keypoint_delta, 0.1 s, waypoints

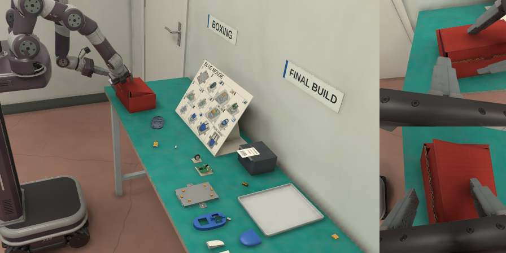R -292 795 1683, 6 79 61, 80 -40 44, 86. L -387 759 1733, 84 40 35, 27 25 -93, 0. Base. Camera 1698, 3 52 85, 100 -6 0

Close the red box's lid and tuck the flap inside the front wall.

R494511497495501498503499502 L500500500501501496499499504 B500500500
